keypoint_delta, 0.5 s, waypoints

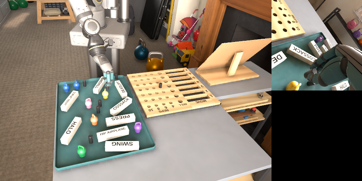R -93 453 658, 0 100 -1, 53 0 -85, 7, tips 11 29 105, 18 49 106, 3 48 104. Base. Camera 548, 3 60 80, 100 -5 0

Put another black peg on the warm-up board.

R633510519504499497497499508t503511497i500490497m500499500
